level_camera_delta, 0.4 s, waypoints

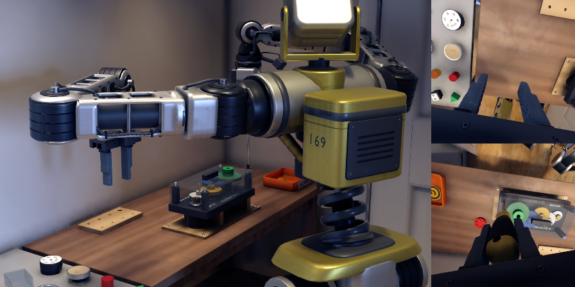R 86 329 1698, 0 100 1, -21 1 -98, 33. L -216 412 1390, 0 100 0, 60 0 80, 46. Base. Camera 600, 0 24 97, 100 0 0

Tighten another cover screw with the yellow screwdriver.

R498485497499500500490 L500500500500500500500 B500500500
